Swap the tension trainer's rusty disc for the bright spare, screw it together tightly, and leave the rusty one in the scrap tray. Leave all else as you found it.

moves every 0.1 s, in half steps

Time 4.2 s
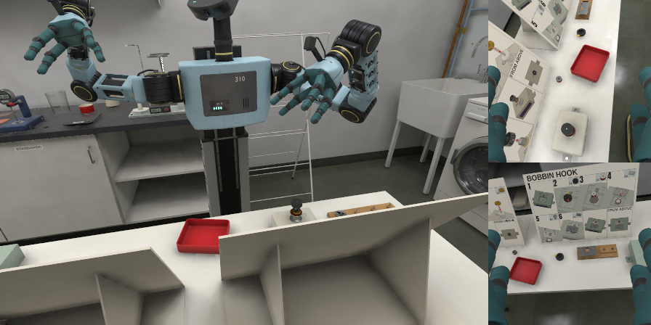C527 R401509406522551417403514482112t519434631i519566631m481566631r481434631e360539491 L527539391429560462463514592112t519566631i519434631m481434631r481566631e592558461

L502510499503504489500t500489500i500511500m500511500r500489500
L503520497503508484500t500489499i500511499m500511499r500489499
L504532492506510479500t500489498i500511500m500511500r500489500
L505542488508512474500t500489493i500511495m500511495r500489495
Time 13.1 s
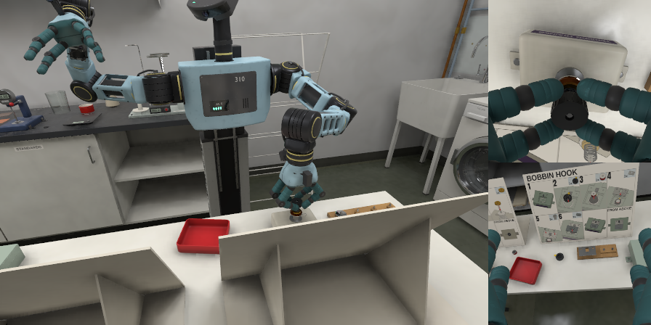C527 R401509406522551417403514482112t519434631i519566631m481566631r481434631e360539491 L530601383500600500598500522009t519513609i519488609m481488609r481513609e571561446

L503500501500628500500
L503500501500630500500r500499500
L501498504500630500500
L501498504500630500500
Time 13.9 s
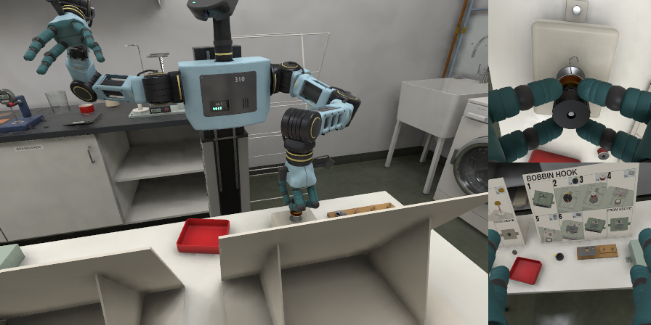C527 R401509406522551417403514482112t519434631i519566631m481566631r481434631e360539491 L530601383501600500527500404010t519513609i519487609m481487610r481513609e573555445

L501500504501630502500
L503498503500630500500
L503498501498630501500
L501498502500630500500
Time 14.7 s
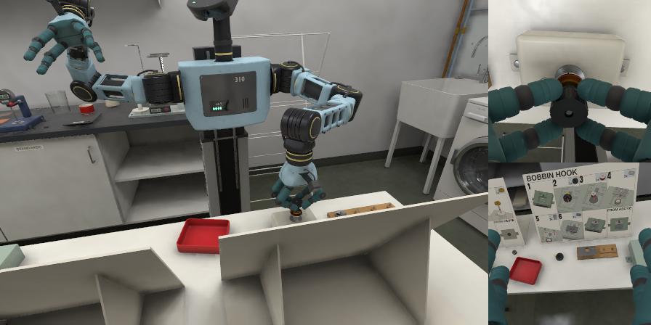C527 R401509406522551417403514482112t519434631i519566631m481566631r481434631e360539491 L530601383501600500401501488010t519513609i519487609m481487610r481513609e574552445

L503500503501630502500
L503498503500628500500
L503498501500628500500
L501498502498628501500
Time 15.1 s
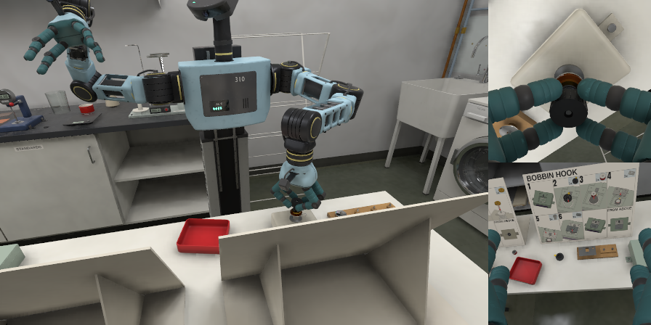C527 R401509406522551417403514482112t519434631i519566631m481566631r481434631e360539491 L530601383501600500422500563010t519513609i519487609m481487610r481513609e574550445

L501500502501630502500
L501500504501630502500
L503498501500626500500t500495500i500505500m500505500r500495500
L503498501500608500500
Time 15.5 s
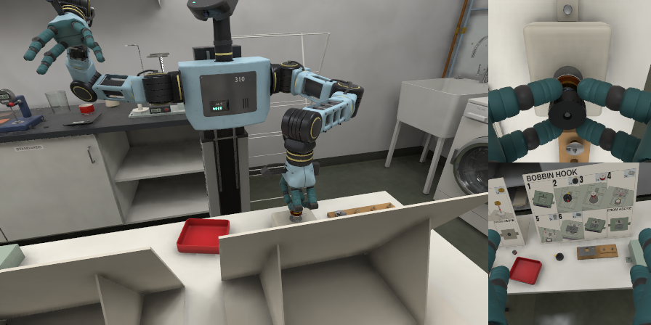C527 R401509406522551417403514482112t519434631i519566631m481566631r481434631e360539491 L530601383500600500482500598010t519513609i519487609m481487610r481513609e575549445

L501498502500584500500t500495500i500505500m500505500r500495500
L501500504500550500500t500495500i500505500m500506500r500495500
Lt500499499i500501499m500501499r500499499
Lt500497498i500504497m500505497r500495497
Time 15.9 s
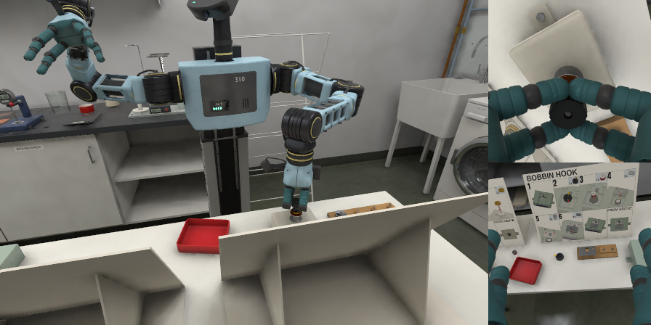C527 R401509406522551417403514482112t519434631i519566631m481566631r481434631e360539491 L530601383500600500530500595000t519506610i519492610m481493610r481507610e575548445

Lt500495496i500508494m500508494r500492494
Lt500496497i500507496m500507495r500494496
L501498502500496500500t500496497i500507496m500507495r500494496
L501498504500476500500m500507495
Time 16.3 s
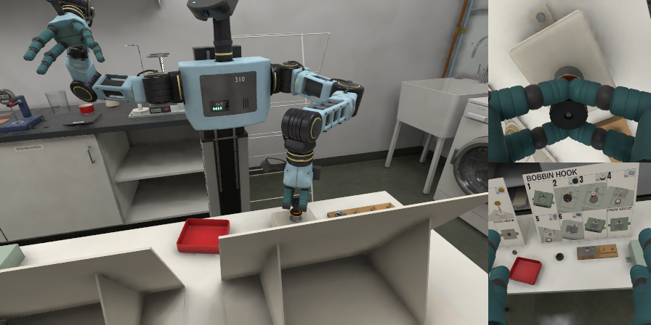C527 R401509406522551417403514482112t519434631i519566631m481566631r481434631e360539491 L530601383500600500530500595000t519505608i519494608m481494609r481506608e575548445

L501498504500450500500i500506496
L501498504500418500500t500497498m500506496r500495497e499514503
L501498504500392500500
L501498504498376501500r500495496
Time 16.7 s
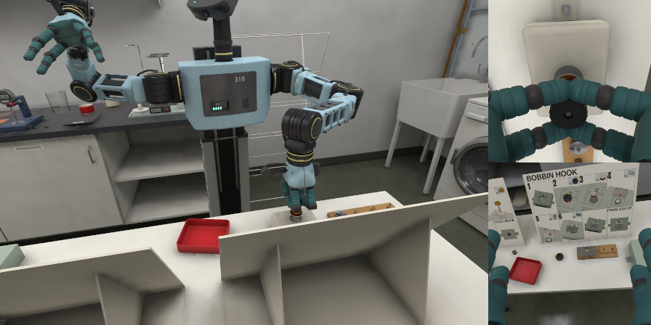C527 R401509406522551417403514482112t519434631i519566631m481566631r481434631e360539491 L530601383500600501486499599000t519506608i519494608m481494609r481505608e574550445

L501498504498372501500t500496497m500507495r500494496
L501498504498372501500
L501498504500372500500
L501496504500370500500
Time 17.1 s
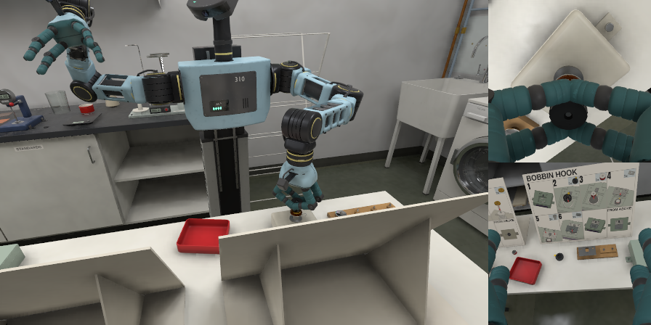C527 R401509406522551417403514482112t519434631i519566631m481566631r481434631e360539491 L530601383500600500414500551000t519504608i519496608m481494609r481505608e574551445

L501496504500370500500
L501498504499370498500
L501498504497370499500
L501496504497372499500
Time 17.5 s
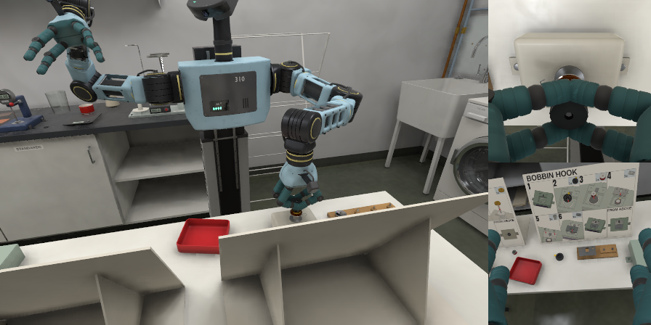C527 R401509406522551417403514482112t519434631i519566631m481566631r481434631e360539491 L530601383500600500404500472000t519504608i519496607m481494609r481505608e574552445

L501496504498372501500
L501496504500372500500
L502498506500370500500
L502498506499370498500
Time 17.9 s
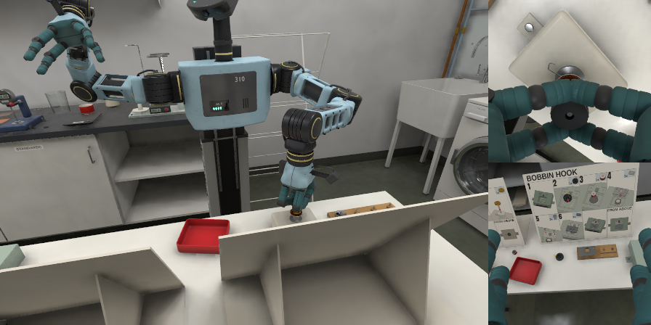C527 R401509406522551417403514482112t519434631i519566631m481566631r481434631e360539491 L530601383500600501454501411000t519504608i519496607m481494609r481505609e573554445

L501496504497370499500
L501496504497372499500t500497498
L501496504498372501500
L499498504500370500500
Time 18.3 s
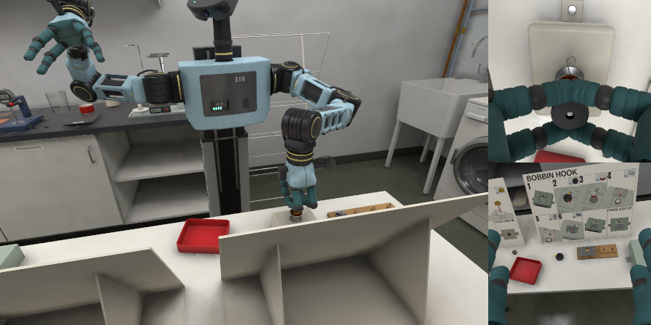C527 R401509406522551417403514482112t519434631i519566631m481566631r481434631e360539491 L530601383500600500532500405000t519505608i519496607m481494609r481505609e573555446

L499498504500370500500
L501498504500370500500e489520499
L501498504500372500500
L501498504500372500500
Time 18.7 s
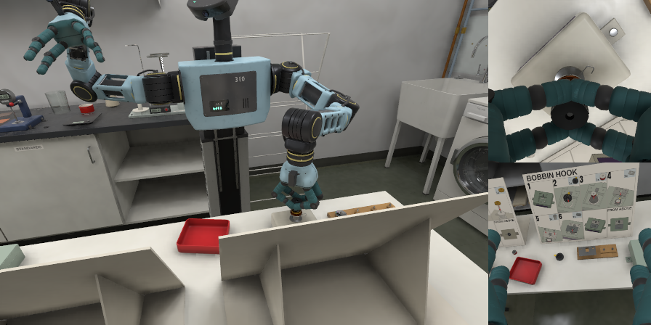C527 R401509406522551417403514482112t519434631i519566631m481566631r481434631e360539491 L530601383500600501590500457000t519505608i519496607m481494609r481505609e572558446

L501498504500370500500
L501498504500370500500
L501496504500374500500
L501498504499392498500t500500499i500500499m500503497r500497497
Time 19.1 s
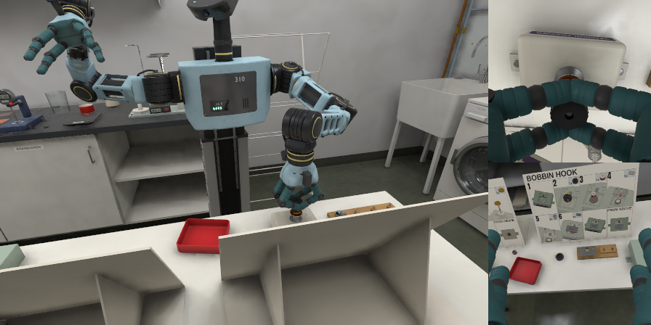C527 R401509406522551417403514482112t519434631i519566631m481566631r481434631e360539491 L530601383500600501597500526000t519504608i519497607m481494609r481505609e571561446

L501498504499420498500t500505500i500495501m500498499r500503499
L501498504498474501500t500508501i500491502m500494500r500507500
L501496504498528501500t500508502i500491502m500494500r500507501
L501498504498578501500t500505501i500492501m500494500r500506501
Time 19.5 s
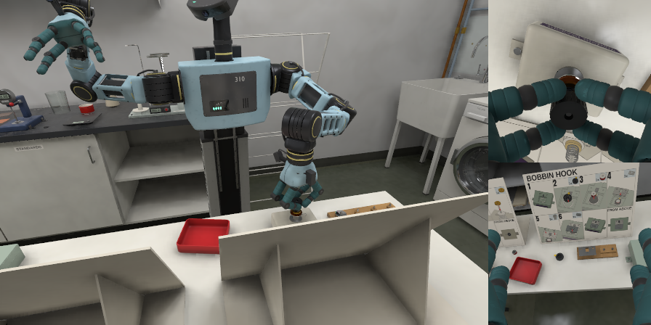C527 R401509406522551417403514482112t519434631i519566631m481566631r481434631e360539491 L530600383500600500590500544007t519512609i519489609m481489609r481511609e570562446

L501498502500608500500i500497500r500505501
L501500502500622500500i500499500m500498500r500502500
L501500502500628500500
L503498501500628500500m500501500r500499500
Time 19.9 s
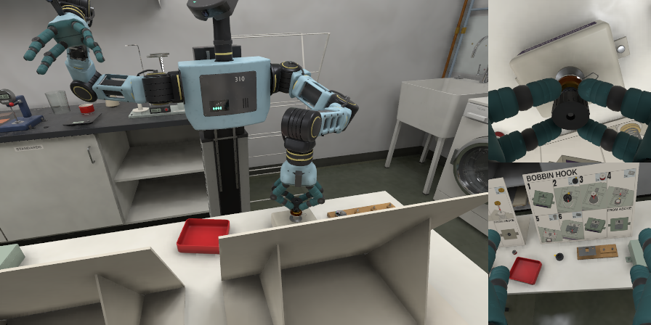C527 R401509406522551417403514482112t519434631i519566631m481566631r481434631e360539491 L530600383500600500596500471011t519514609i519487609m481486609r481514609e572559446

L501498504500630500500
L501498502500630500500
L501498502500630500500
L503498501500628500500
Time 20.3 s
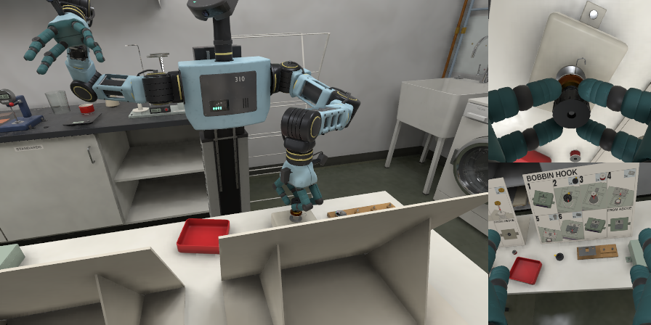C527 R401509406522551417403514482112t519434631i519566631m481566631r481434631e360539491 L530600383500600500545500410011t519514609i519487609m481487609r481513609e572556445

L503498503500628500500
L503498503500628500500
L501500504500630500500
L501500502500630500500
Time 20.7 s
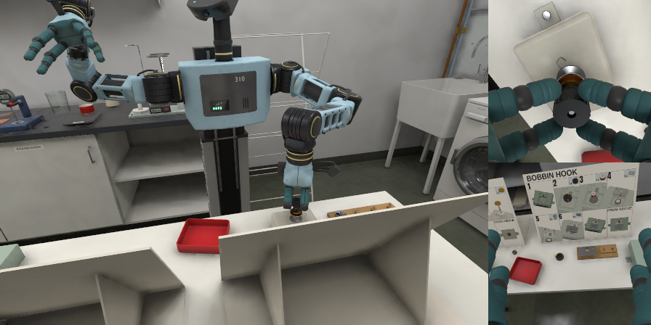C527 R401509406522551417403514482112t519434631i519566631m481566631r481434631e360539491 L530600383501600500466500406011t519514609i519487609m481487609r481513609e573554445

L501500502500630500500
L501498502500628500500
L501498502500628500500
L501498502501630502500
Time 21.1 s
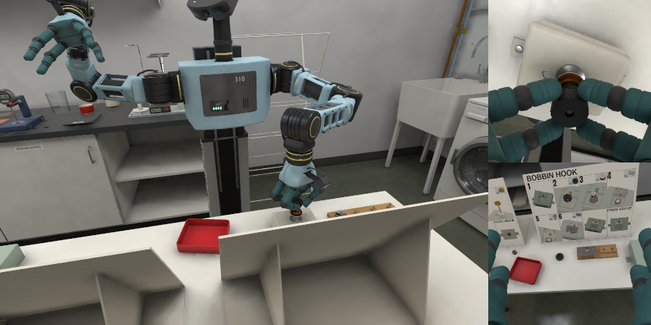C527 R401509406522551417403514482112t519434631i519566631m481566631r481434631e360539491 L530600383501600500409501459011t519514609i519487609m481487609r481513609e574552445

L501498504501630502500
L503500503501630502500
L503498501500628500500
L503498501500628500500
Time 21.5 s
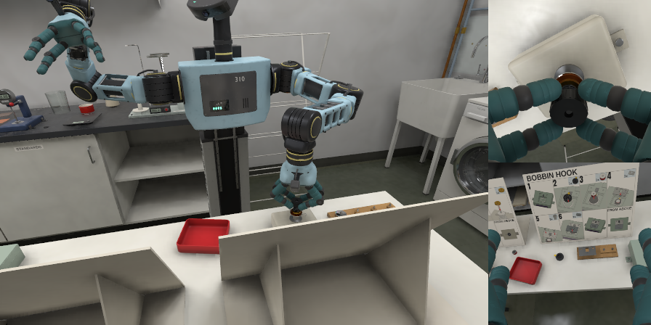C527 R401509406522551417403514482112t519434631i519566631m481566631r481434631e360539491 L530600383500600500408500538011t519514609i519487609m481487609r481513609e574551445

L501498502500630500500
L501500504501630502500
L501500504501630502500
L503498501501628502500
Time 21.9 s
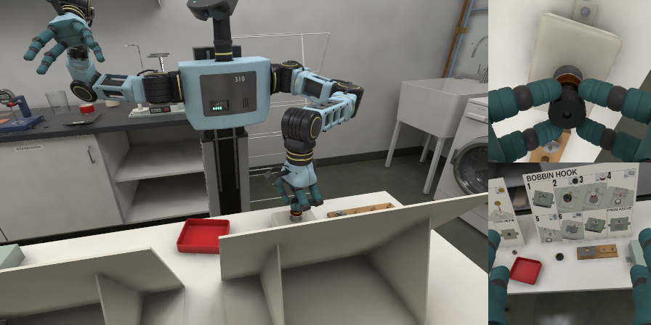C527 R401509406522551417403514482112t519434631i519566631m481566631r481434631e360539491 L530601383500600500464500593011t519514609i519487609m481487609r481513609e574549445

L503498501500626500500t500495500i500505500m500505500r500495500
L503498501500608500500
L501500504500584500500t500495500i500505500m500505500r500495500
L501500504500548500500t500495500i500505500m500505500r500495500
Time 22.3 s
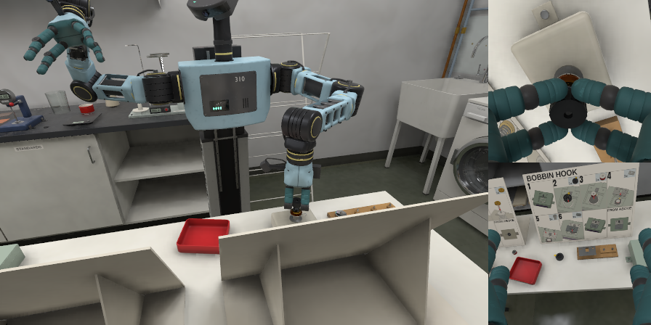C527 R401509406522551417403514482112t519434631i519566631m481566631r481434631e360539491 L530600383500600500526500597001t519508609i519491609m481492609r481508609e575548445

L501500502500522500500t500495500i500505500m500500501r500495500
L501498502t500499499i500502499m500502499r500498499
Lt500497498i500505497m500505497r500495497
Lt500497497m500506496r500495496
L501500502500496500500m500506497
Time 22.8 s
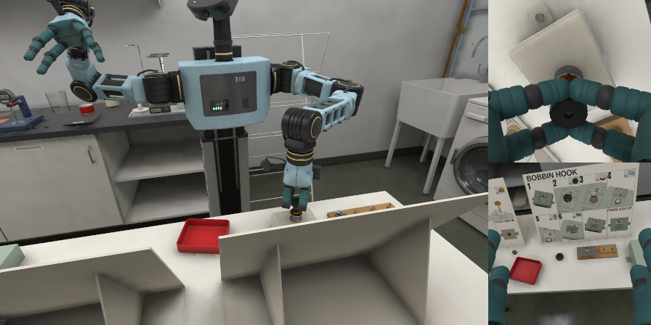C527 R401509406522551417403514482112t519434631i519566631m481566631r481434631e360539491 L530600383500600500531500595000t519506609i519493609m481493609r481506609e574548445

L501498504500476500500i500505497
L501498504498450501500
L501498504498418501500e497514499
L501498504500392500500t500497498i500505496m500506496r500495496
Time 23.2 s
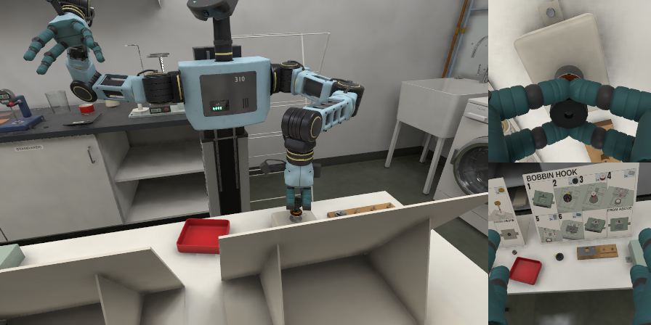C527 R401509406522551417403514482112t519434631i519566631m481566631r481434631e360539491 L530600383500600500513500599000t519506609i519494609m481494609r481506609e575549445

L501498504500376500500t500496498i500506496r500494496
L501498504500372500500t500496497i500506495m500507495r500494495
L501498504498370501500
L501498504497370499500
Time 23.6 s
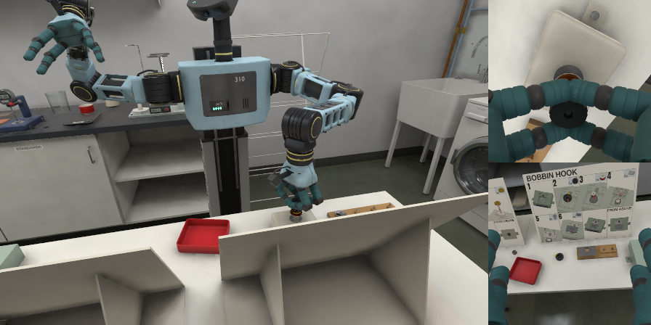C527 R401509406522551417403514482112t519434631i519566631m481566631r481434631e360539491 L530600383500600500433500574000t519504608i519496608m481494609r481505609e574551445

L501498504499370498500i500504497
L501498504500370500500r500494496
L501498504498370501500
L501498504498370501500
